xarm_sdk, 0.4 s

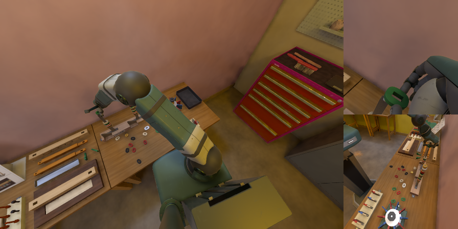R 576 453 310, -9 29 -95, 96 29 -1, 13, tips 18 27 106, 17 65 108, 6 43 69. Base. Camera 6 150 978, 50 -18 -84, -33 -94 0
arm.set_servo_cartesian([576.4, 452.6, 310.5, -179.6, -17.8, 106.5])
arm.set_gripper_position(111)
arm.move_thumb(17.6, 26.6, 106.2)
arm.move_index(17.5, 64.8, 107.9)
arm.move_middle(6.3, 43.5, 68.7)
base.move(0.0, 0.0, 0.0)

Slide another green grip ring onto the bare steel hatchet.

arm.set_servo_cartesian([592.6, 451.7, 310.4, -179.9, -18.1, 105.6])
arm.set_gripper_position(89)
arm.move_thumb(17.3, 27.6, 105.5)
arm.move_index(17.6, 61.8, 106.8)
arm.move_middle(6.3, 43.5, 69.3)
base.move(0.1, 0.0, 0.0)
